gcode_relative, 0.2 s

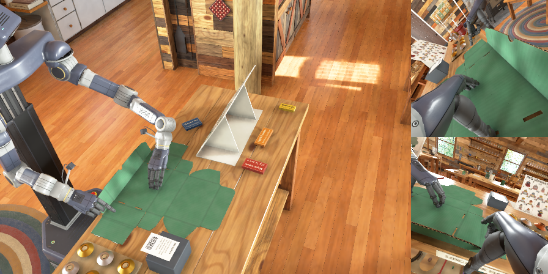R 485 -191 43, 26 33 -90, 96 -9 25, 72, tips 15 -13 123, 15 104 124, 7 44 74, -10 40 66, -21 39 60. L 592 50 14, 2 -4 -100, -4 100 -4, 96, tips 15 16 121, 21 -106 124, 4 -106 125, -13 -107 122, -28 -104 102. Base. Camera 1314 -792 1169, -36 66 -66, 91 41 -9

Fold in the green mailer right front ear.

T1 G91 G1 X10.6 Y0.2 Z-6.3
T2 G91 G1 X0.0 Y0.0 Z0.0 A0.0 B0.0 C0.0 S92.3
